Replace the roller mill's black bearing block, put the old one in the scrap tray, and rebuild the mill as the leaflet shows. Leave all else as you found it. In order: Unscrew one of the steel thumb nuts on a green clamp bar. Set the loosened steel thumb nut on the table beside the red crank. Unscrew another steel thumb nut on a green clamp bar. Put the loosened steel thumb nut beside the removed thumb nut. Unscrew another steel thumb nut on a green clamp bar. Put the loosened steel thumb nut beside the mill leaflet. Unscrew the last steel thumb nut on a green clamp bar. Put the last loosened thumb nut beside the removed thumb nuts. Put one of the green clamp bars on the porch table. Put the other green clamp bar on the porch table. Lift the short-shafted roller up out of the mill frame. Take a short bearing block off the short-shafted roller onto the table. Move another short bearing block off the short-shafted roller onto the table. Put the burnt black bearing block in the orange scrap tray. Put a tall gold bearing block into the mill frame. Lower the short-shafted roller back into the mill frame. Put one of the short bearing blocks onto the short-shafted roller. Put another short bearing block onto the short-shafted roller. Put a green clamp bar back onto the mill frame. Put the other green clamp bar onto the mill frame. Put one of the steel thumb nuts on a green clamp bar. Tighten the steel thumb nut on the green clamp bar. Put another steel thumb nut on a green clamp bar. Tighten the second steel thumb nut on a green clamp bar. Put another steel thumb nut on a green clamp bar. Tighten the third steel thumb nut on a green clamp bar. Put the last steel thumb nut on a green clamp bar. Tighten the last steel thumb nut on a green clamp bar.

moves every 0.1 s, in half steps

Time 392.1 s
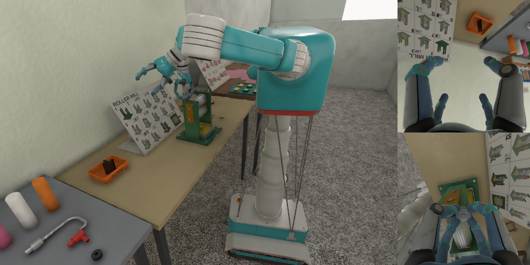C529 R478596507500600500498500600021t500483622i517500622m500517622r482500622e522537564 L450562461424564508537554424096t500555623i555500623m500445623r445500623e504516387

R503496499500556500500
R503496497500556500500
R503496497500556500500
R503496499499556502500
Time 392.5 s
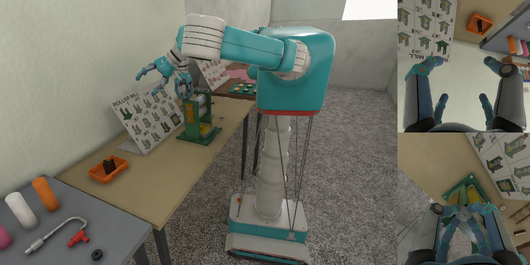C529 R478596507500600500539500592021t500483622i517500622m500517622r483500622e522537564 L450562461424564508537554424096t500555623i555500623m500445623r445500623e504516387

R503496499499556502500
R503496499499556502500
R503496499500556500500
R503496499500556500500
